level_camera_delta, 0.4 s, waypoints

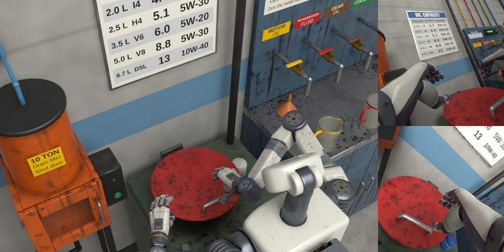R 111 1419 1077, -17 94 30, -48 -34 81, 51, tips 15 14 125, 21 80 125, 4 80 125, -12 81 122, -28 83 109. L -84 1357 931, 25 51 83, 16 82 -55, 47, tips 15 -16 124, 21 -77 126, 4 -78 125, -12 -78 122, -27 -80 109. Camera 2435, -1 71 71, 100 1 0

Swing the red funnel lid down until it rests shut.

R523468514500500500500t500500500i500500500m500500500r500500500l500500500 L500500500500500500501t500500500i500500499m500500500r500500500l500500500
